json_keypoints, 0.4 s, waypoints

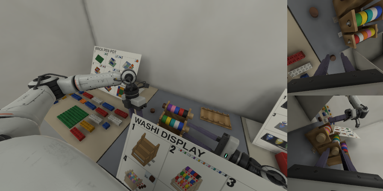R 477 -16 84, 31 94 -17, 50 -1 87, 47. L 381 221 75, -18 -24 -95, -22 -94 28, 47. Base. Camera 143 43 514, 67 39 -63, 51 -86 0
{"right": {"points": [439.8, -128.3, 104.4, 460.2, -15.6, 55.5, 493.6, -16.3, 113.2]}, "left": {"points": [401.7, 249.8, 189.4, 373.3, 189.7, 84.1, 387.9, 252.1, 65.7]}, "base": [0.0, 0.0, 0.000]}

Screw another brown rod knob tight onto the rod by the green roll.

{"right": {"points": [439.8, -128.0, 104.5, 460.0, -15.3, 55.6, 493.5, -16.0, 113.1]}, "left": {"points": [396.7, 243.0, 173.9, 352.8, 195.6, 67.4, 339.4, 260.9, 64.7]}, "base": [0.1, 0.0, 0.000]}
